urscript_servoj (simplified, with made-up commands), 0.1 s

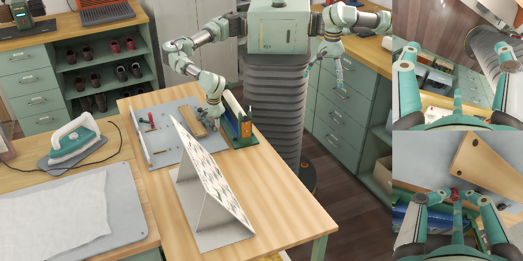R joints 88 40 -97 96 -124 113 -11, 478 -241 933, -19 -10 -98, -84 -49 21, 14, tips 0 -23 147, 9 6 147, -9 6 147. L joints 109 47 -81 117 -115 130 -62, 400 211 1154, 0 0 -100, 0 -100 0, 142, tips 0 82 147, 71 -41 147, -71 -41 147. Torso joints 400. Base. Camera 1751 65 1875, -77 -23 -59, -23 97 -9
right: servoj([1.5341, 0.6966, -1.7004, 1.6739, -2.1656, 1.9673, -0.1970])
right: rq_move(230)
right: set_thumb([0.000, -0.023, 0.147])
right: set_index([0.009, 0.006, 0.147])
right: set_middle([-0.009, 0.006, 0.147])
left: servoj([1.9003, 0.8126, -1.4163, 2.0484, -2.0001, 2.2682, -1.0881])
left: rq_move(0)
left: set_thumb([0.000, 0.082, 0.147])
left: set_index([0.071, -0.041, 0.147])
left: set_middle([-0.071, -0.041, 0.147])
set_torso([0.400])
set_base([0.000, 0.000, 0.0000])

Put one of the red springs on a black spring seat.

right: rq_move(255)
right: set_thumb([0.000, -0.018, 0.145])
right: set_index([0.006, 0.002, 0.145])
right: set_middle([-0.008, 0.004, 0.146])
set_base([0.000, 0.000, 0.0005])
